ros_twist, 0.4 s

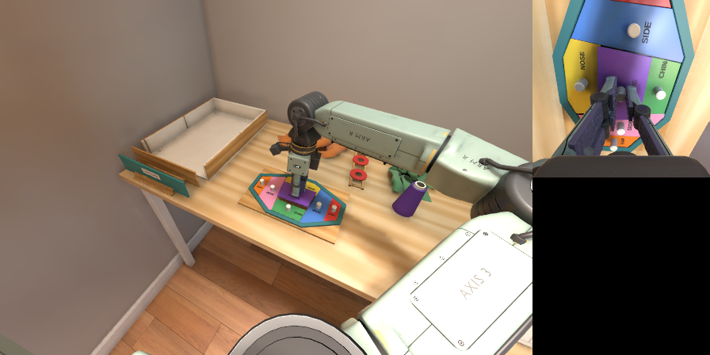R 666 90 50, -1 0 -100, -100 3 1, 11. Base. Camera 233 28 508, 68 25 -69, 34 -94 0

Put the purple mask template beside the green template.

twist: {linear: {x: 0.001, y: -0.001, z: -0.034}, angular: {x: 0.00, y: 0.00, z: 0.00}}
gripper: {position: 0.000}
cmd_vel: {linear: {x: 0.000, y: 0.000}, angular: {z: 0.000}}
